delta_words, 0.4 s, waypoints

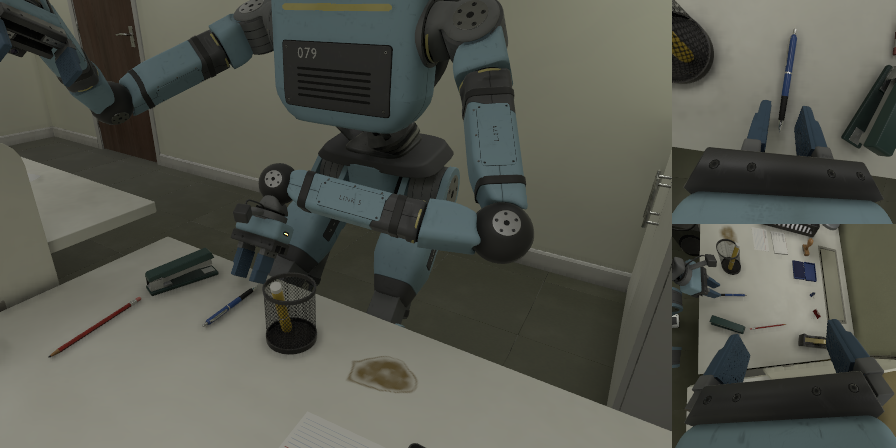R -448 80 739, 46 64 -62, -46 -43 -78, 94. L -155 443 729, -30 81 -50, -86 0 51, 32. Camera 486, 0 43 90, 100 0 0

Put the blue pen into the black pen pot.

R right 0 L left 4 down 22 near 6 tipaway 0
